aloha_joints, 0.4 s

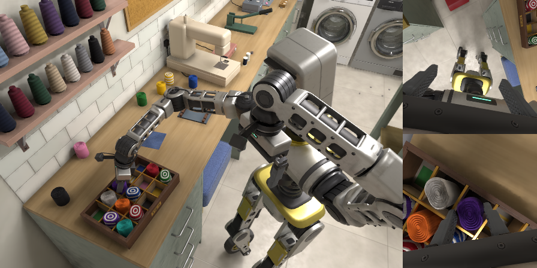R joints 73 54 -79 87 -113 75 48, 551 -326 74, 30 -7 -95, -22 -97 0, 48. L joints 157 26 -102 93 -29 106 -111, 267 83 482, 0 0 -100, 0 -100 0, 110. Torso joints 469. Base. Camera 582 379 993, -34 -61 -71, -88 48 1
[2.746, 0.449, -1.787, 1.617, -0.501, 1.844, -1.936, 1.00, 1.278, 0.935, -1.374, 1.516, -1.970, 1.304, 0.831, 0.44, 0.469, 0.000, 0.000, 0.000]

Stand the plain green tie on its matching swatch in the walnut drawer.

[2.747, 0.450, -1.786, 1.617, -0.500, 1.844, -1.936, 1.00, 1.304, 0.943, -1.361, 1.527, -1.954, 1.339, 0.823, 0.67, 0.469, 0.000, 0.000, 0.000]
